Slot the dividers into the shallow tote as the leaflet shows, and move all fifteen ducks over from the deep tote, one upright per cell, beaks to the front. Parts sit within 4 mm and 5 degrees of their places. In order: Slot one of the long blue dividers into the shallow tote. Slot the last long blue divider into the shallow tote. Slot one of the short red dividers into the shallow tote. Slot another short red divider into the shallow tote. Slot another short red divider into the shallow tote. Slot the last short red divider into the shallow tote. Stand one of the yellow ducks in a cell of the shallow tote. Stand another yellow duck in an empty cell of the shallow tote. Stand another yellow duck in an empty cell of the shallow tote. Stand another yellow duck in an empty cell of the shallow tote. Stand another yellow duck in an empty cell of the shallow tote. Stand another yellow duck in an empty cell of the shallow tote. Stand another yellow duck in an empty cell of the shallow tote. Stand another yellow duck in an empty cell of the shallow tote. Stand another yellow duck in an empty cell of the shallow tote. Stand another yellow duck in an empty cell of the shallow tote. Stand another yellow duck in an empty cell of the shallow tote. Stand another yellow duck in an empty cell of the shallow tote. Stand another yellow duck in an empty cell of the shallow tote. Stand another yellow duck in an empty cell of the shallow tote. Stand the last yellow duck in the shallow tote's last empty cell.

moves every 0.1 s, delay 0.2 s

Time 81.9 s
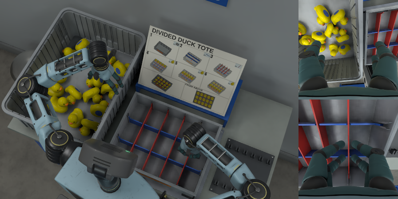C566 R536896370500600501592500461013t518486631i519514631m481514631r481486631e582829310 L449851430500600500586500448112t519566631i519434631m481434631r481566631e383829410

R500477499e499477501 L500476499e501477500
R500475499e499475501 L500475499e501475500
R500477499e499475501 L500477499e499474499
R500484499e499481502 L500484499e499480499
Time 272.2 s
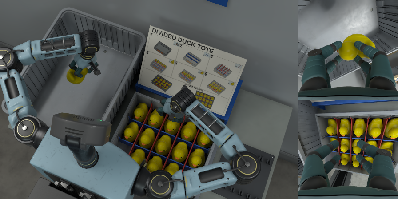C566 R514861398482597518590524464037t519473631i519527631m481526631r481473631e571807327 L428852436472596499414475455024t519520630i519479631m481479631r481521631e369799421

L538499431478552495500e536500512
L538500431478552494500
L538500431478552493500
L537501431478552492500
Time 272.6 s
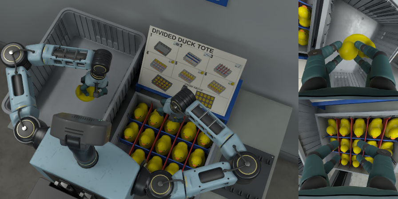C566 R514861398482597518590524464037t519473631i519527631m481526631r481473631e571807327 L442852409472596492407475528024t519520630i519480631m481479631r481521631e381798425

L537503431478553491500
L535509434478555490500
L532517439477556488500e551526499
L526532451477556487500e540533496
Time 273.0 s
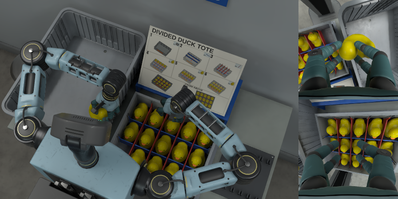C566 R514861398482597518590524464037t519473631i519527631m481526631r481473631e571807327 L454853386473595485442496581024t519520630i519479631m481479631r481521631e400803427

L518546464478555486500e525540495
L510556478481549487500e512542495
L505557488484542488500e503538495
L502548494488530490500
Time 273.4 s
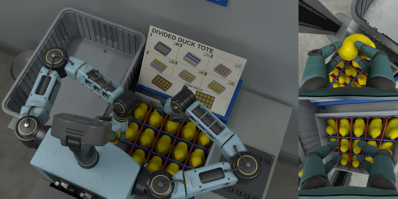C566 R514861398482597518590524464037t519473631i519527631m481526631r481473631e571807327 L461867372473594478504524597024t519520630i519480631m481479631r481521631e411815425

L500535497492520493500
L499520498
L499509499499505498500
hold
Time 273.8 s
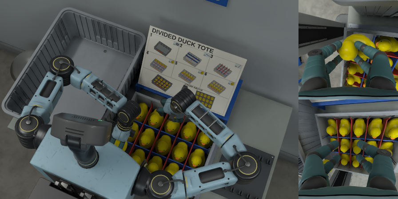C566 R514861398482597518590524464037t519473631i519527631m481526631r481473631e571807327 L462880370474593474532533589024t519520630i519480631m481479631r481521631e411824424

hold
Li501517493m501518493r501481492
Li501517493m501518493r501481492
Li501517493m501518493r501481492
Lt499490497i501517494m501518494r501481493
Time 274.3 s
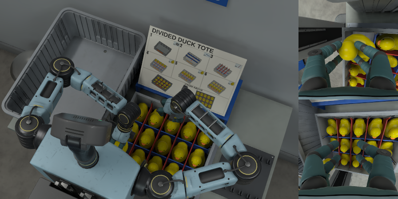C566 R514861398482597518590524464037t519473631i519527631m481526631r481473631e571807327 L462881370474593475535533588024t519520630i519479630m481479631r481521631e411824423

R497499500 L498500500i501517494m501518493r501481493
R496499501 Li501517494m501518493r501481493
Li501517494m501518493r501481493
L498499500i501517494m501518493r501481493
Li501517494m501518493r501481493
Li501517494m501518493r501481493
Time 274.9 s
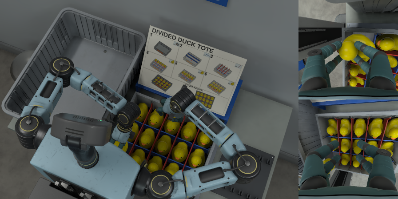C566 R514861399482597518590524464037t519473631i519527631m481526631r481473631e571807328 L461881370474593475535533588024t519520630i519479630m481479631r481521631e410824424

Li501517494m501518493r501481493
R499500499 L499503500i502517494m501518493r501481493
L499510500500500499500i502517494m502518493r501481493
L499520500i502517494m502518493r502481493
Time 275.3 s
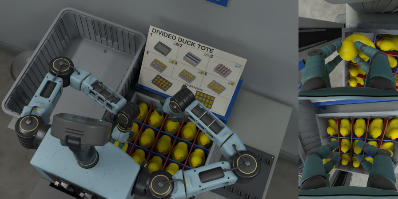C566 R514861399482597518590524464037t519473631i519527631m481526631r481473631e571807328 L461881371474593475535533588024t519520630i519479630m481479631r481521631e410824424

L499531499i502517494m502518493r502481493
L498538499500500499500i502517494m502518493r502481493
L498540499i502517494m502518493r502481493
L499537499i502517494m502518493r502481493
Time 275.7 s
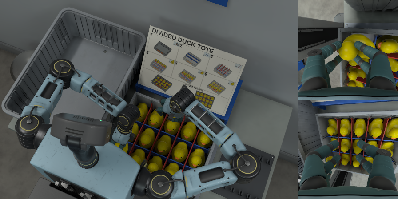C566 R514861398482597518590524464037t519473631i519527631m481526631r481473631e571807328 L461891371474593475535533587024t519520630i519479630m481479631r481521631e410828422

L499533500i502517494m502518493r502481493
L499527500i502517494m502518493r502481493
L499521499i502517494m502518493r502481493
L499516499i502517494m502518493r502481493
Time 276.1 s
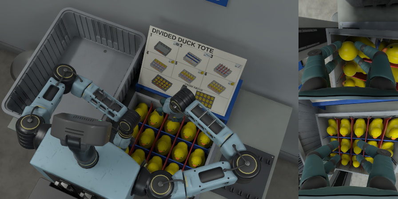C566 R514861398482597518590524464037t519473631i519527631m481526631r481473631e571807328 L461904371475593474535534587024t519520630i519479630m481479631r481521631e410834420

L499511499i502517494m502518493r502481493
L499507500i502517494m502518493r502481493
Li502517494m502518493r502481493
Li502517494m502519493r502481493
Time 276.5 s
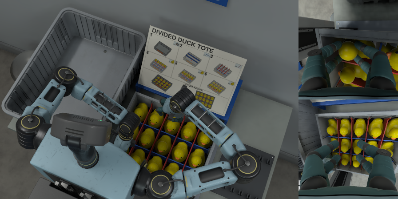C566 R514861398482597518590524464037t519473631i519527631m481526631r481473631e571807328 L461907371475593475535533587024t519520630i519479630m481479631r481521631e410836420

Li502518494m502519493r502481493
Li502518494m502519493r502481493
Li502518494m502519493r502481493
Lt499491497i501515495m501516494r501484494
L499502500t500496499i501506498m501507498r501493498
Lt500501500i500499500m500499500r500501500
Lt500503500i500498500m500498500r500503500
L499501499t500505500i500497500m500497500r500505500
L500495501
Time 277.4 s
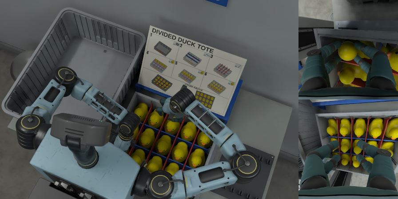C566 R514861398482597518590524464037t519473631i519527631m481526631r481473631e571807328 L461908371475593475535533587028t519521630i519477631m481476631r481522631e410836420

L502485503
L506468508i500499500m500499500e503483506
L510452511t500501500i500499500r500501500e504474509
L509437509m500499500
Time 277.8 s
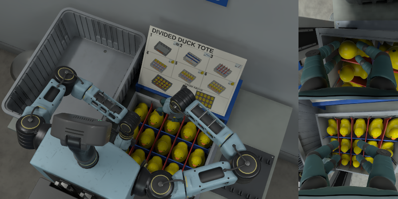C566 R514861398482597518590524464037t519473631i519527631m481526631r481473631e571807328 L463901372475594475535533588034t519525630i519475631m481474631r481525631e410834420

L505426505t500501501i500499500r500501500
L501424502t500501501
L499428500
L498442499
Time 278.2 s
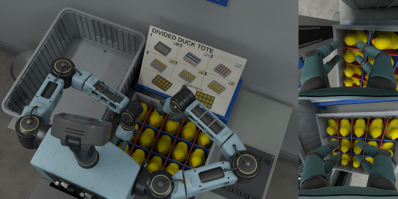C566 R514861398481597518590524464037t519473631i519527631m481526631r481473631e571807328 L465880374476594475535532588036t519526631i519474631m481474631r481526631e411823424

L498457499
L499475499
hold
L499496499
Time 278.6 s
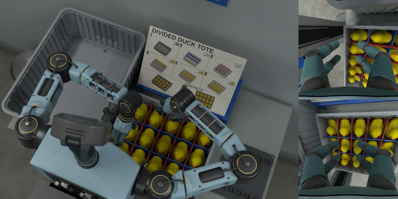C566 R514861398482597518590524464037t519473631i519527631m481526631r481473631e571807328 L465863374476594475535532588037t519527631i519474631m481474631r481526631e411816425

hold
hold
hold
hold
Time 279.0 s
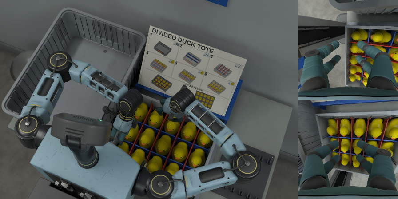C566 R514861398482597518590524464037t519473631i519527631m481526631r481473631e571807328 L465862374475594475535533588037t519527631i519474631m481474631r481526631e412816425

hold
hold
hold
hold
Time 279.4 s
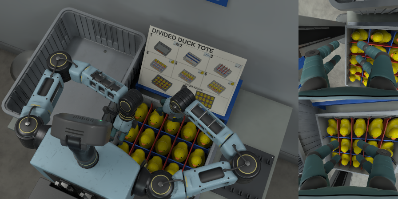C566 R514861398482597518590524464037t519473631i519527631m481526631r481473631e571807328 L465862374475594475535533587037t519527631i519474631m481474631r481526631e412816425

hold
hold
hold
hold
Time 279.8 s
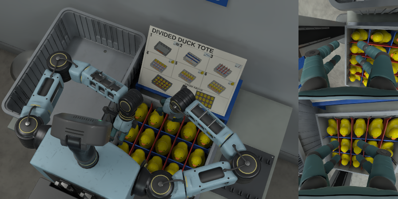C566 R514861398482597518590524464037t519473631i519527631m481526631r481473631e571807328 L465862374475594475535533587037t519527631i519474631m481474631r481526631e412816425

done
